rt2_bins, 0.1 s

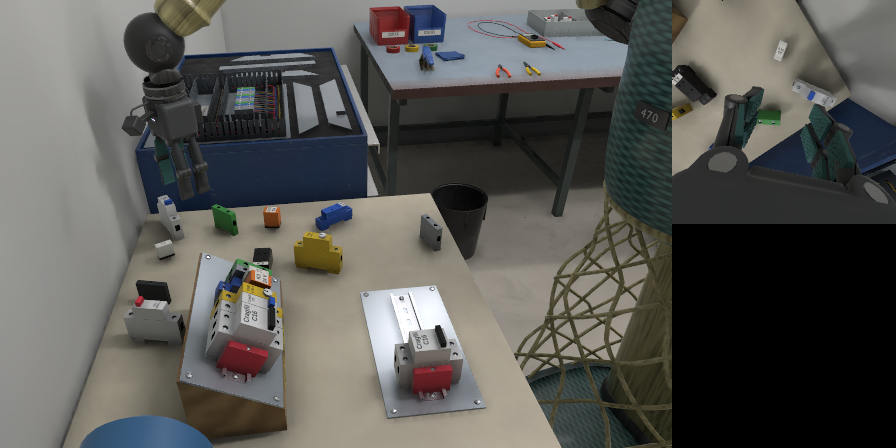R 885 -279 122, -1 1 -100, 39 -92 -1, 62. Base. Camera 858 577 553, -23 -80 -55, -96 29 -2

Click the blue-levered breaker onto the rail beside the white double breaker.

0 133 120 124 128 129 123 115 128 128 128
